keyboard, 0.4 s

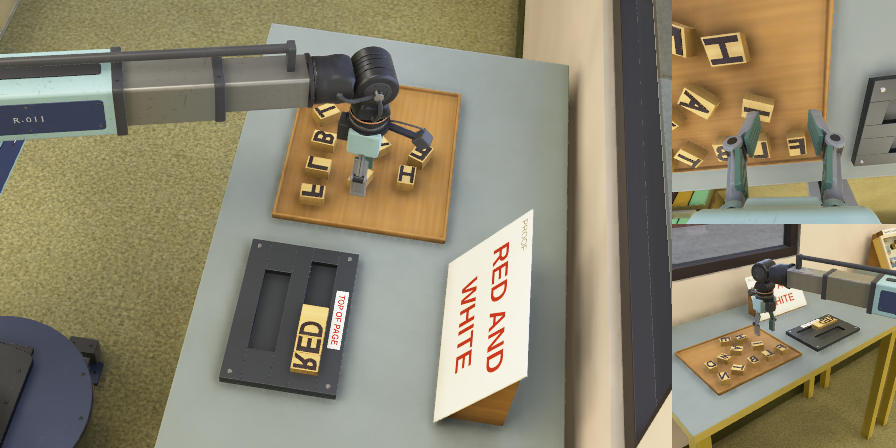R 124 1367 1192, 0 100 -1, -22 -1 -97, 54. Camera 1439, 5 78 62, 100 -6 0

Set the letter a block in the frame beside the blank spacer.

> d20 f6 w67 e26
